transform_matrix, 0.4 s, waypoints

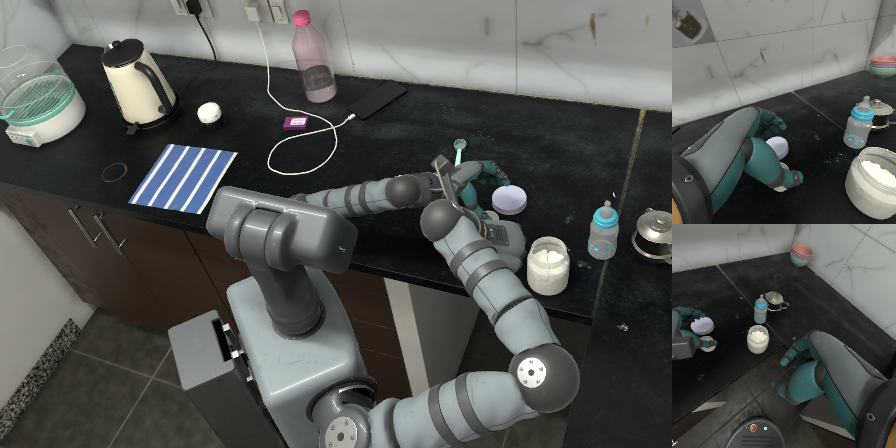R 385 43 1111, -5 35 -94, 95 -27 -15, 14, tips 15 27 124, 15 67 125, 6 44 75, -10 40 66, -22 40 59. L 504 247 986, 51 -28 -82, -75 -60 -26, 74, tips 15 -3 125, 21 -90 126, 4 -93 125, -13 -92 122, -27 -87 109. Camera 52 -622 2060, 10 67 -74, 92 -35 -19
right matrix: 0.307 0.951 -0.045 0.385 0.897 -0.273 0.348 0.043 0.319 -0.147 -0.936 1.111; gripper: 0.014; thumb: 0.015 0.027 0.124; index: 0.015 0.067 0.125; middle: 0.006 0.044 0.075; ring: -0.010 0.040 0.066; little: -0.022 0.040 0.059
left matrix: 0.421 -0.754 0.505 0.504 -0.748 -0.603 -0.276 0.247 0.513 -0.262 -0.818 0.986; gripper: 0.074; thumb: 0.015 -0.003 0.125; index: 0.021 -0.090 0.126; middle: 0.004 -0.093 0.125; ring: -0.013 -0.092 0.122; little: -0.027 -0.087 0.109

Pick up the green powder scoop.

right matrix: 0.637 0.771 -0.001 0.388 0.577 -0.475 0.665 0.085 0.512 -0.424 -0.747 1.090; index: 0.015 0.068 0.125; little: -0.021 0.040 0.059
left matrix: 0.365 -0.892 0.268 0.516 -0.929 -0.369 0.037 0.341 0.066 -0.263 -0.963 0.998; gripper: 0.058; thumb: 0.015 -0.018 0.124; index: 0.021 -0.082 0.125; middle: 0.004 -0.084 0.125; ring: -0.013 -0.081 0.122; little: -0.028 -0.083 0.109
